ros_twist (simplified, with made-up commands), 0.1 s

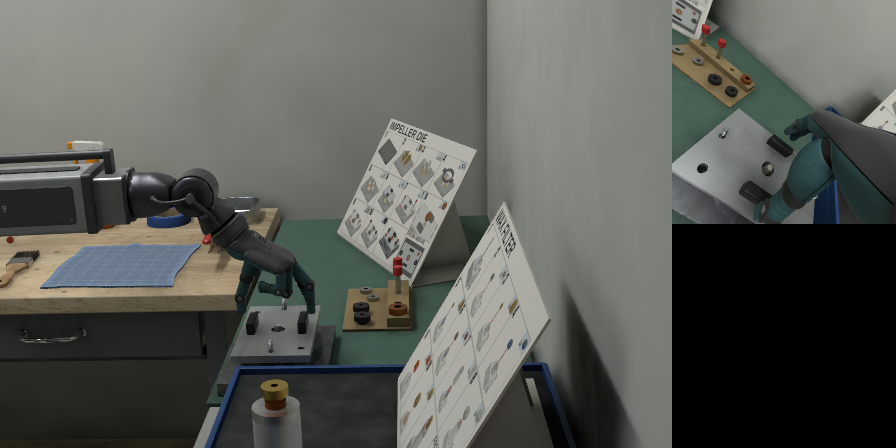R 571 -341 1006, 2 0 -100, 80 -60 1, 93, tips 15 -10 122, 23 104 119, 7 105 123, -9 31 77, -18 32 67. Base. Camera -135 -1651 1573, 51 81 -28, 84 -54 -4

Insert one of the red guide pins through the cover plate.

twist: {linear: {x: 0.000, y: 0.000, z: 0.000}, angular: {x: 0.00, y: 0.00, z: 0.00}}
gripper: {position: 0.093}
thumb: {thumb_x: 0.000, thumb_y: 0.000, thumb_z: 0.000}
index: {index_x: 0.000, index_y: 0.000, index_z: 0.000}
middle: {middle_x: 0.000, middle_y: 0.000, middle_z: 0.000}
ring: {ring_x: 0.000, ring_y: 0.000, ring_z: 0.000}
little: {little_x: 0.000, little_y: 0.000, little_z: 0.000}
cmd_vel: {linear: {x: 0.000, y: 0.000}, angular: {z: 0.00}}
